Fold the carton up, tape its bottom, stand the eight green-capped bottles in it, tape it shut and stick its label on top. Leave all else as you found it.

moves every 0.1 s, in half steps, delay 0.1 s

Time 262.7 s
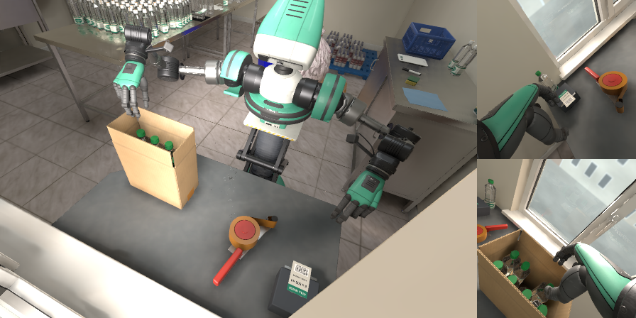C546 R426605402507599484484486402054t515513624i524582625m506582625r490541566l478539560e424615498 L580633336485599493560515579054t515488624i524418625m506419625r490460566l478461559e659624410

hold
L488500471501490508500
R500502500 L477494442501478516500
L459486410502468524500
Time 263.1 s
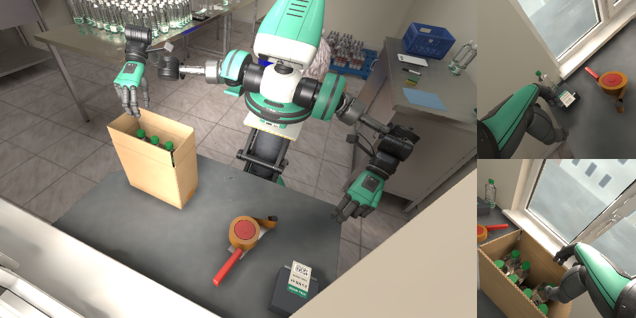C546 R426606402507599485484486402054t515513624i524582625m506582625r490541566l478539560e424615498 L580633334483598494558515580054t515488624i524418625m506419625r490460566l478461559e658625410

L449484391504460528500
L444484381503456532500
L444484379501454532500
L444482379499454532500
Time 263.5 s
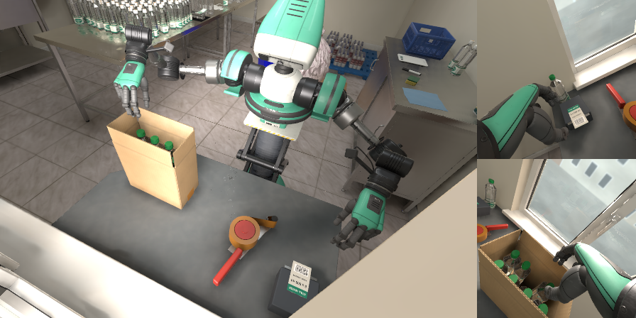C546 R426606402507599485484486402054t515513624i524582625m506582625r490541566l478539560e424615498 L569630311465593489529522593054t515488624i524418625m506419625r490460566l478461559e638635393

L444482379499454534500
L442484379501454534500
L444484379501454534500
L444482381501454532500
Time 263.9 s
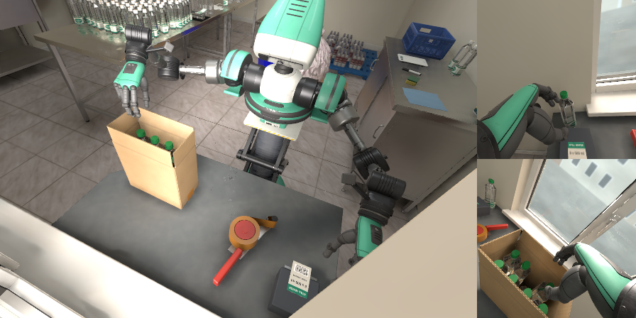C546 R426606402507599485484486402054t515513624i524582625m506582625r490541566l478539560e424615498 L559626290451585480499523597054t515488624i524418625m506419625r490460566l478461559e623635385

L447488389500456530500
L460514420500466522500
L478538456499480512500
L496536482500490506500
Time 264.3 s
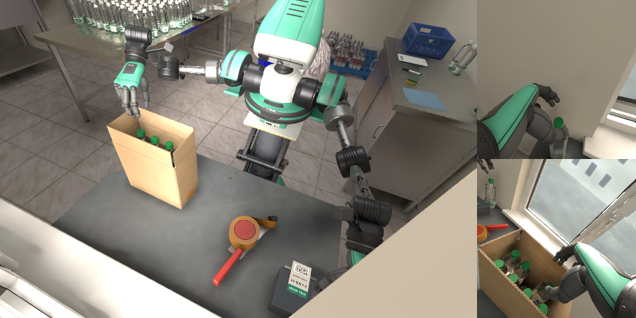C546 R426606402507599485484486402054t515513624i524582625m506582625r490541566l478539560e424615498 L547624269443575467469518593054t515488624i524418625m506419625r490460566l478461559e601627379

hold
hold
hold
hold
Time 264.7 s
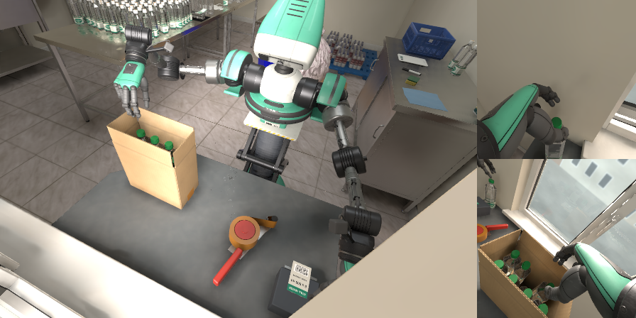C546 R426606402507599485484486402054t515513624i524582625m506582625r490541566l478539560e424615498 L547628266442573464464517592054t515488624i524418625m506419625r490460566l478461559e599628379

L502524496t500494500i500506500m500506500
L505546492t500489500i500511500m500511500
L505560492t500488500i500512500m500512500
L505550492t500490500i500512500m500512500
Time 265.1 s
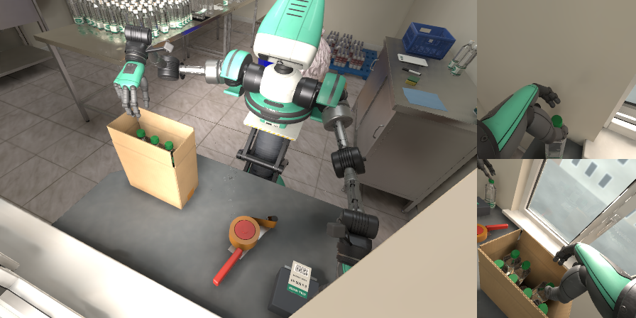C546 R426606402507599485484486402054t515513624i524582625m506582625r490541566l478539560e424615498 L547633266442574464464517592044t515483624i524423625m506424625r490460566l478461559e599629380

L502532496t500491500i500511500m500511500
Lt500491500i500504500m500505500
Lt499501500m500501499
Lt500488496i499506498m500508496r500500499l501500499
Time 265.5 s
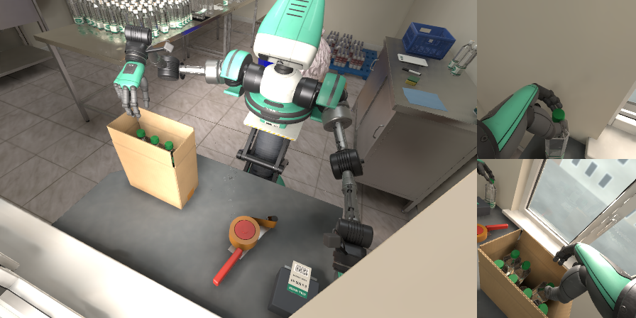C546 R426606402507599485484486402054t515513624i524582625m506582625r490541566l478539560e424615498 L548639265442573464464517592024t516474625i524435626m506435626r490460566l478461559e599632380

Lt502475490i498514495m499516493r500500497l501500497
L500502500t504464484i497518493m499520491
Lt503466486i497517494r500500497
Lt503466486i497517494m500520491r500500497l501500498
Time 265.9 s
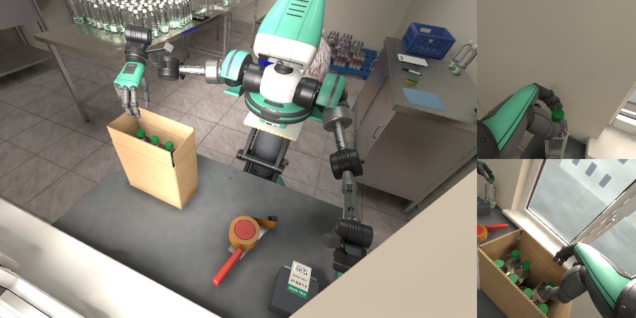C546 R426606402507599485484486402054t515513624i524582625m506582625r490541566l478539560e424615498 L548639265442573464464517592021t516472624i524436625m506435625r490460563l479461557e599632380

L500502500500500500500l501499498
L500498500r500500497l500499498
L500474500l500500498
L500446502r500499497l500500498e501472492
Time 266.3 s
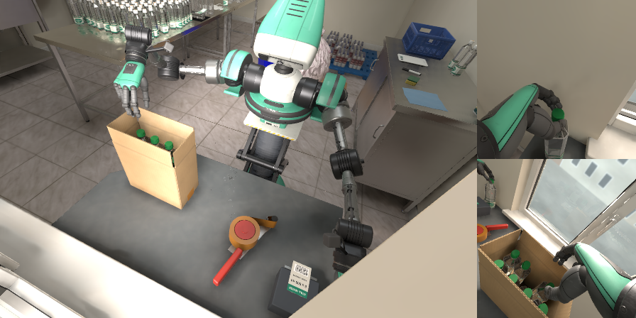C546 R426606402507599485484486402054t515513624i524582625m506582625r490541566l478539560e424615498 L548639265442573464464517592021t516472624i524436625m507435625r490460561l479460554e599632380

L498418502t504469487i498514495m498518492l500499498e497458490
L501408506t505465485i498516494m498520491r500499498e497456492
L503410508r500499498l500499499e495458494
L505416512t505466485l500499499
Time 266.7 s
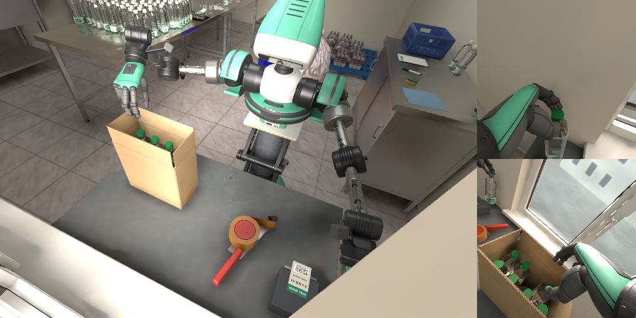C546 R426606402507599485484486402054t515513624i524582625m506582625r490541566l478539560e424615498 L548628265442573464464517592021t515472624i524438624m505435625r490459558l479459552e599625379

L513430537i497514495r499499499
L524446568t505468486i497509497m500522489r499499499
L536466593
L539480606t505470487i498507497m501521489r500499499
